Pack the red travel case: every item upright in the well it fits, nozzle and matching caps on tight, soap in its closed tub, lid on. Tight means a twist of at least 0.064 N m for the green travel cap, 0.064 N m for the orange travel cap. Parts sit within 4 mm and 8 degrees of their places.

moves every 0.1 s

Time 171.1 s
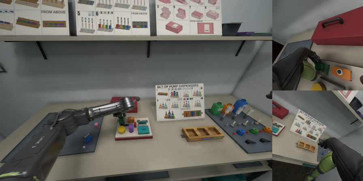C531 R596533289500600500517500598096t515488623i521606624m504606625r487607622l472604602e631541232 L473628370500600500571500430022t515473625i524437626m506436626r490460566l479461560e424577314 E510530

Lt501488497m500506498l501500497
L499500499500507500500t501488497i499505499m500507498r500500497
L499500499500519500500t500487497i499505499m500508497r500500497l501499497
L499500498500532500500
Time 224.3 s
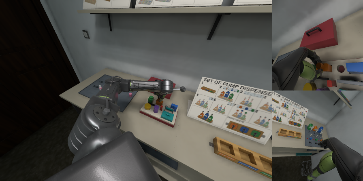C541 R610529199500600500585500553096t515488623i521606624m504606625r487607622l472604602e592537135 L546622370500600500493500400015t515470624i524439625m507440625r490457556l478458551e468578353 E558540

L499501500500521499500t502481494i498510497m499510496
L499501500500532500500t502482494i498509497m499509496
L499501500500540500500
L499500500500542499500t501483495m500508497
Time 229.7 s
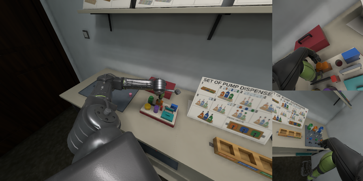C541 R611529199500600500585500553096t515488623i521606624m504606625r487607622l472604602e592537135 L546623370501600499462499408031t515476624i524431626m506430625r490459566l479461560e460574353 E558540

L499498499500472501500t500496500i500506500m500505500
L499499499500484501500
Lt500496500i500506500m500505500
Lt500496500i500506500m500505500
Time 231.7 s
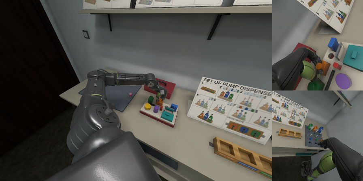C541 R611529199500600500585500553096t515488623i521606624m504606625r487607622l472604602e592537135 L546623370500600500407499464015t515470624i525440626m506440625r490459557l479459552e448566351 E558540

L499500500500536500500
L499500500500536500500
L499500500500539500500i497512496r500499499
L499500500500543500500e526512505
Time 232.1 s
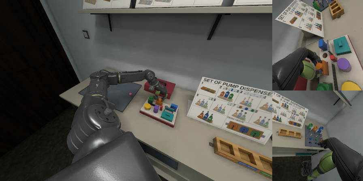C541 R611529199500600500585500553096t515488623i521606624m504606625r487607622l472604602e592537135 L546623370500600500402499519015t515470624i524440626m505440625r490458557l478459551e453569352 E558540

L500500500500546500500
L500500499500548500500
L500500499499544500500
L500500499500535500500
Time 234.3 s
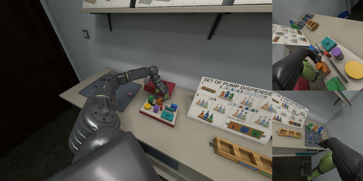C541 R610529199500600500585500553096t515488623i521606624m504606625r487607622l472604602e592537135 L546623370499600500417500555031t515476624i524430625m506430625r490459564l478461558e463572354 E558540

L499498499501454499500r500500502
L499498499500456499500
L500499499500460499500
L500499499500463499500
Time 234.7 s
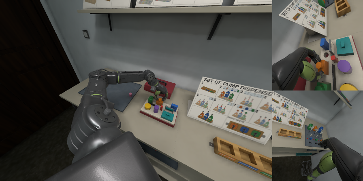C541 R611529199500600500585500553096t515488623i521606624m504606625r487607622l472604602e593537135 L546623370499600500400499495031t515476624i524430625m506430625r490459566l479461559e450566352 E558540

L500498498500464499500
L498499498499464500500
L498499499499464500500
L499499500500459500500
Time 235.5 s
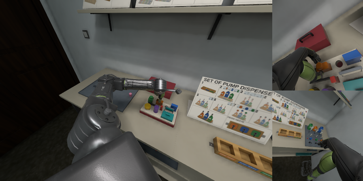C541 R611529199500600500585500553096t515488623i521606624m504606625r487607622l472604602e592537135 L546623370501600500474500403031t515476624i524430625m506430625r490459566l479461559e459574353 E558540

L499499500500469501500t500497500i500503500m500503500
L499499499500482501500t500495500i500505500m500504500
Lm500504500
Lt500496500i500505500m500504500
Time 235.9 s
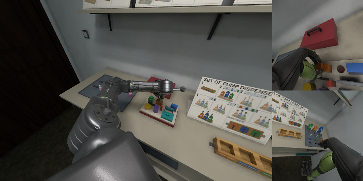C541 R610529199500600500585500553096t515488623i521606624m504606625r487607622l472604602e592537135 L545622370500600500496500400022t515472624i524435625m506434625r490459566l479461559e467579352 E558540

Lt500496500i500505500m500504500
Lt500501500i500505500m500504500
Lt500501500i499500500m500505500
hold
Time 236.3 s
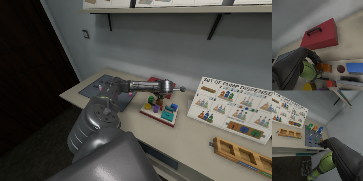C541 R610529199500600500585500553096t515488623i521606624m504606625r487607622l472604602e592537135 L546622370500600500496500400020t515473625i524437626m506439625r490459566l479461559e468579352 E558540

Lt500498500i499501500m500499500
Lt500492498i500505499m500501499
Lt501488497i500507498m500504498r500500497l500500497
Lt501488497i499507498m499505498
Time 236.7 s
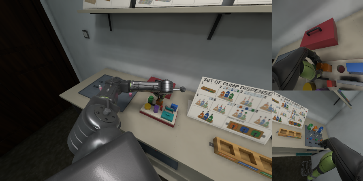C541 R610529199500600500585500553096t515488623i521606624m504606625r487607622l472604602e592537135 L546623370500600500496500400017t515471624i524438626m507439625r490459564l479461558e468579352 E558540

Lt501488497i498508498m499506498r500500497l501500497
L499499499500510500500r500500497l501499498
L499500500500522500500l501499498
L498500500500534500500t501487496i499508497r500500497l500500498e469479501
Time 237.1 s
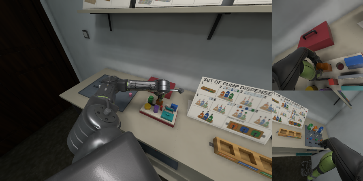C541 R610529199500600500585500553096t515488623i521606624m504606625r487607622l472604602e592537135 L546623370500600500474500403016t515471624i523438626m506440625r490459561l479460555e463577353 E558540

L498500499500544500500t501485496i499509497m500505498l500500498
L499500499500548499500t501483495i499510497m500506498r500499497l500500498
L499500500500547499500t501484495m500506497l500499498
L499500500500543499500r500499498l500499498
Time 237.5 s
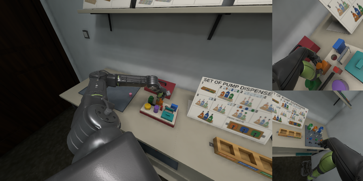C541 R611529199500600500585500553096t515488623i521606624m504606625r487607622l472604602e593537135 L546623370500600500418500443015t515470624i524438626m506440624r490459557l479459552e451567352 E558540

L500500500500539499500
L500500500500537500500
L499500500500536500500t502484495r499499499l500499499
L499500500500536499500
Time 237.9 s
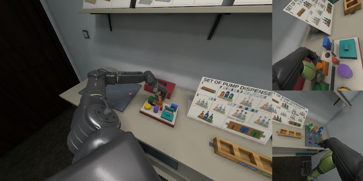C541 R611529199500600500585500553096t515488623i521606624m504606625r487607622l472604602e592537135 L546623370500600500400500495015t515470624i525438626m506440624r490458556l478458551e449566352 E558540

L500500500500538500500
L500500499500542500500
L499500499500545500500
L499500499500548500500
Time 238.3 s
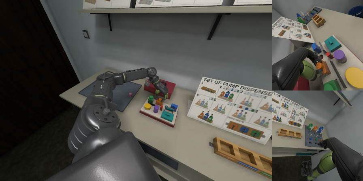C541 R611529199500600500585500553096t515488623i521606624m504606625r487607622l472604602e592537135 L546623370500600500417500556015t515469624i525438626m506440624r490458556l478458551e459571353 E558540

L500500499500546500500i497511496m500506498r500499500
L500499499501537500500
L499499498501525501500
L498499499501513501500
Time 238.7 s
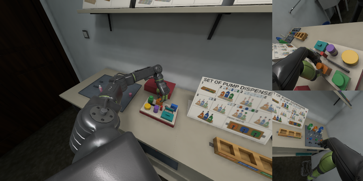C541 R610529199500600500585500553096t515488623i521606624m504606625r487607622l472604602e592537134 L546623370501600500450501587015t515470624i523438626m506440625r490457556l478458551e474575354 E558540

hold
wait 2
Lt502490498i499507498m500504499
Lt500498500i500502500m500501500
Lt500501500i500498500m500498500
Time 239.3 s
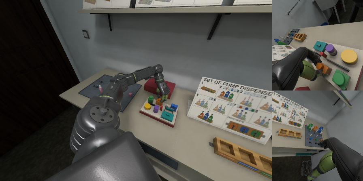C541 R610529199500600500585500553096t515488623i521606624m504606625r487607622l472604602e592537135 L546623370500600500454500589017t515471624i524438626m506440625r490457556l478458551e476575354 E558540

Lt500503500i500496500m500496500
Lt500506500i500492500m500492500r500500501l500500501
Lt500506500i500493500m500491500r500502503l500502504
Lt500502500i500496499m500495500r500503504l500501503
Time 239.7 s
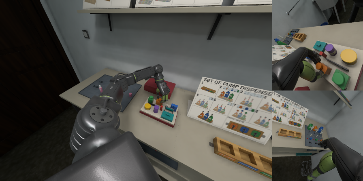C541 R610529199500600500585500553096t515488623i521606624m504606625r487607622l472604602e592537135 L546623370500600500454500589030t514476624i524431626m506432625r490458557l478459552e476575354 E558540

Lr500503504l500501504
L500499499500496500500r500501506l500500503
L499499499500485500500l500500503e484496501
L499498500500473500500i500501500l501502503
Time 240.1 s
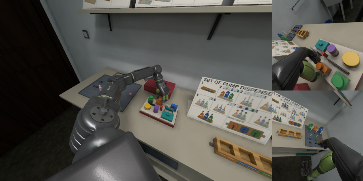C541 R610529199500600500585500553096t515488623i521606624m504606625r487607622l472604602e592537135 L546623370499600500440500580031t514476624i524430625m506430625r490460564l478460557e472574354 E558540

L498498500500462499500r500500502l501501503
L498498500500455499500l501501502
L498499499500454499500
L499499499500455499500
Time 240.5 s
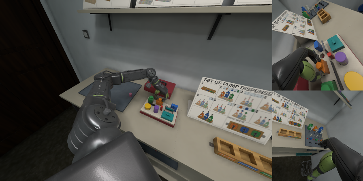C541 R610529199500600500585500553096t515488623i521606624m504606625r487607622l472604602e592537135 L546623370499600500406499535030t514476624i524431625m506430625r490460566l479461559e456570353 E558540

L500498499500459499500
L500498499500463499500
L499499498500464499500
L499499498499464500500
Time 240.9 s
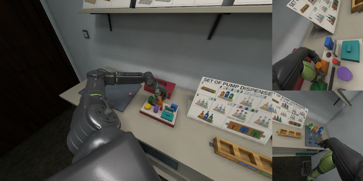C541 R611529199500600500585500553096t515488623i521606624m504606625r487607622l472604602e592537135 L546623370500600500404500471030t514476624i524431625m506430625r490460566l479461559e448565351 E558540

L500498499499464500500
L499499499500460500500
L499499499500455500500
L499499500500452500500
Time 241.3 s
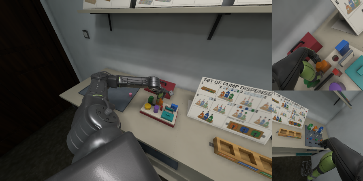C541 R611529199500600500585500553096t515488623i521606624m504606625r487607622l472604602e593537135 L546623370500600499433499426030t514476624i524431625m506430625r490460566l479461559e452569352 E558540

L500499500500451500500
L500499500501457500500
L499498500501467501500t501499500
L499498499500479501500t501495500i500503500m501504500
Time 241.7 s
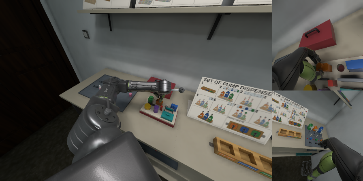C541 R611529199500600500585500553096t515488623i521606624m504606625r487607622l472604602e592537135 L545623370501600500489500401030t515476624i524431625m506430625r490460566l479461559e465578352 E558540

hold
Lt500495500i500503500m500504500
Lt500496500i500503500m500504500
Lt500496500i500503500m500504500
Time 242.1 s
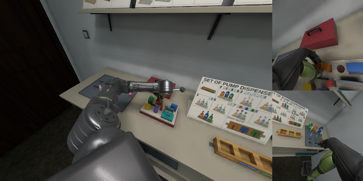C541 R610529199500600500585500553096t515488623i521606624m504606625r487607622l472604602e592537135 L546623370500600500496500400020t516470625i524435625m506436625r490460566l479461559e468580352 E558540

Lt500501500i500504500m500504500
Li500499500m500505500
Lt500494499i500501500m500501500
Lt501486497i499503499m500502499r500499498l500500498
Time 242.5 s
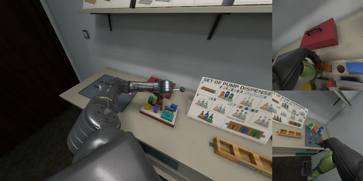C541 R610529199500600500585500553096t515488623i521606624m504606625r487607622l472604602e592537135 L546623370500600500496500400018t516470625i524435625m507438626r490460566l479461559e468580352 E558540

Lt501484496i499505499m499503498r500500497l501500497
L499500500500507500500t500489497r500500497e493493502
L499501500500519500500t500489496i499506498m500505497r500500497l501499497
L498500500500532500500m500505498r500500497
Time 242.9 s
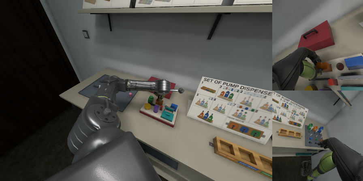C541 R610529199500600500585500553096t515488623i521606624m504606625r487607622l472604602e592537135 L545623370500600500476500403017t515468624i523435625m506438625r490460562l479460556e464577353 E558540

L498500500500542500500t501487496i499507498m500506498r500500497l500500498
L499500500500547500500t501485496m500506498r500500497l500500498
L499500500500548499500t501483495i499508498m500507497l500500498
L500500500500544499500t501484495r500499497l500499498
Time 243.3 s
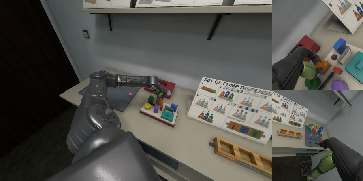C541 R611529199500600500585500553096t515488623i521606624m504606625r487607622l472604602e593537135 L546623370499600500420499440016t516468624i523435625m506438625r490460559l479460553e451568352 E558540

L500500500500539499500l500499498
L500499500500537499500
L500499499500536499500
L500500499500536500500r500498499l500499499
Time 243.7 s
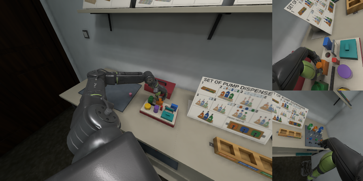C541 R611529199500600500585500553096t515488623i521606624m504606625r487607622l472604602e593537135 L546623370500600500400500492016t515468624i523435625m506438625r490459557l478459551e449566351 E558540

L500500499500538500500
L500499499500541500500
L500500499500545500500
L500500498500548500500e540512505
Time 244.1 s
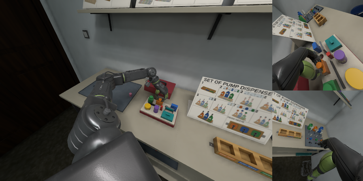C541 R611529199500600500585500553096t515488623i521606624m504606625r487607622l472604602e593537135 L546623370500600499415500553016t515468624i523435625m506438625r490458556l478458551e458572353 E558540

L500500498500547500500
L500499498501539500500
L499499498501528500500
L499499499500515500500
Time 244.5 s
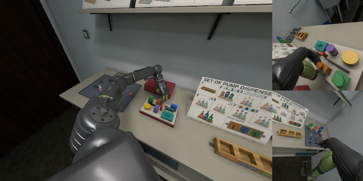C541 R610529199500600500585500553096t515488623i521606624m504606625r487607622l472604602e592537135 L546623370501600499452501588016t515468624i523435625m506438625r490458556l478458551e474574354 E558540

L499499499500505501500
Lt500490497i499506498m500504499r499499499
hold
Lt500492498i500505499m500503499
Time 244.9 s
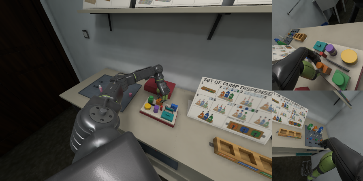C541 R610529199500600500585500553096t515488623i521606624m504606625r487607622l472604602e592537135 L546623370500600499453500588017t515468624i523435625m506438625r490457555l478458550e476574354 E558540

Lt500497499i500502500m500501499r501500500
Lt500501500i500499500m500499500
Lt500503500i500497500m500497500
Lt500504500i500495500m500495500
Lt500507500i500494500m500494500r499501502l501502502
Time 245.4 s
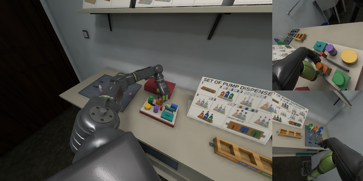C541 R610529199500600500585500553096t515488623i521606624m504606625r487607622l472604602e592537135 L546623370500600500453500588025t515472624i524431625m506434625r491457556l478458550e476574354 E558540

Lt500505500i500498500r499502506l501502505
Lr500502504l500501504
L499499500500498500500r500503504l500501506
L499499500500488500500r500501505
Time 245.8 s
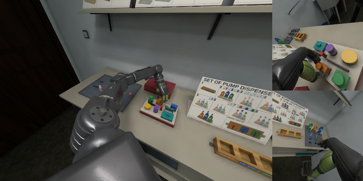C541 R610529199500600500585500553096t515488623i521606624m504606625r487607622l472604602e592537135 L546623370500600499450500587031t515476624i524430625m506430625r490461562l478461557e475575354 E558540

L499498499500476500500l501501504
L498498499501464499500r500499503
L498499500501456499500
L498499500500454499500
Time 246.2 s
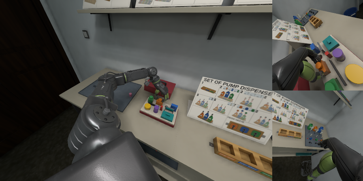C541 R610529199500600500585500553096t515488623i521606624m504606625r487607622l472604602e592537135 L546624370499600500411499546031t515476624i524430625m506430625r490460566l479461560e461573353 E558540

L499498499500455499500
L499498499500458499500
L500499499500462499500
L500499499499464499500
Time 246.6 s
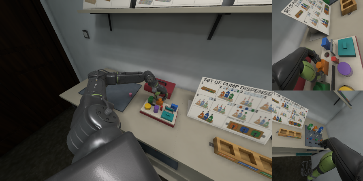C541 R611529199500600500585500553096t515488623i521606624m504606625r487607622l472604602e593537135 L546624370500600500401500487031t515476624i524430625m506430625r490460566l479461560e449567352 E558540

L499499498499464500500
L499499498500464500500
L499499499500461500500
L499498500500456500500
